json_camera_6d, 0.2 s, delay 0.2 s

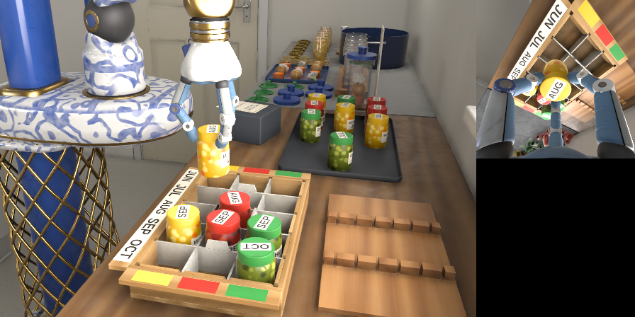R -41 -40 757, 0 92 39, 100 2 -5, 42, tips 0 -29 146, 25 14 147, -25 15 146. Base. Camera 427, 0 -92 -39
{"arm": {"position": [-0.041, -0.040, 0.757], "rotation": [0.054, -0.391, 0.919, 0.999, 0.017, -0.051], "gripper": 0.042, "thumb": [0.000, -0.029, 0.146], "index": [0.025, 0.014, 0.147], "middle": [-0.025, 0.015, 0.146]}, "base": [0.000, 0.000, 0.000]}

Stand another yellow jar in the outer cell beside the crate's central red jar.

{"arm": {"position": [-0.067, -0.003, 0.727], "rotation": [0.036, -0.384, 0.923, 0.999, 0.010, -0.035], "gripper": 0.028, "thumb": [0.000, -0.012, 0.140], "index": [0.004, 0.002, 0.136], "middle": [-0.005, 0.003, 0.137]}, "base": [0.000, 0.000, 0.000]}
